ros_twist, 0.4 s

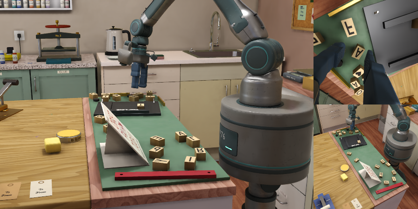R 412 -397 84, 15 13 -98, 72 66 20, 47. Base. Camera 817 1267 429, -28 -93 -24, -96 29 0

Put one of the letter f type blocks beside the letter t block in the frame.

twist: {linear: {x: -0.011, y: -0.140, z: -0.042}, angular: {x: 0.00, y: 0.02, z: -0.38}}
gripper: {position: 0.047}
cmd_vel: {linear: {x: 0.000, y: 0.000}, angular: {z: 0.000}}
